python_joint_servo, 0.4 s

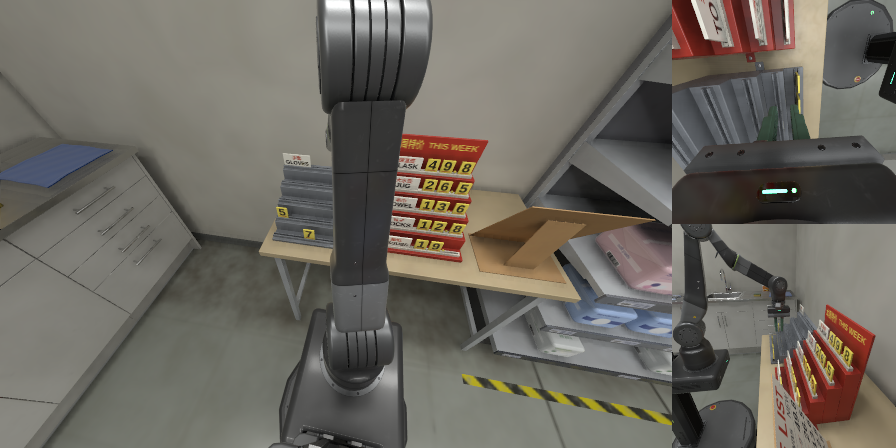R joints -15 24 96 0 60 105, 481 44 206, 0 -1 -100, -100 -1 0, 18. Torso joints 460. Base. Camera -90 15 702, 67 12 -73, 18 -98 0
arm.servo_j([-0.261, 0.426, 1.669, -0.006, 1.052, 1.829])
arm.gripper.move(0.018)
torso.move(0.460)
base.move(0.000, 0.000, 0.000)

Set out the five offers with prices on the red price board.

arm.servo_j([-0.472, 0.478, 1.584, 0.003, 1.083, 2.035])
